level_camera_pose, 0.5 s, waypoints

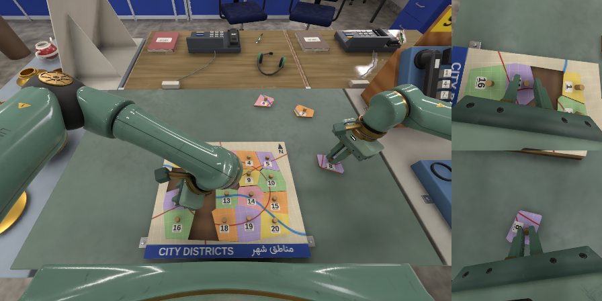R 339 474 278, -16 98 -6, -35 0 94, 11. L -130 467 165, -57 82 6, 11 0 99, 29. Base. Head 0 57. Camera 500, 0 84 54, 100 0 0
R585618319484598494465500594011 L467617291443582506511500599029 B500500500 E500500

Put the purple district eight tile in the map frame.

R577608318484599494464500593000 L465607296443582504507500600029
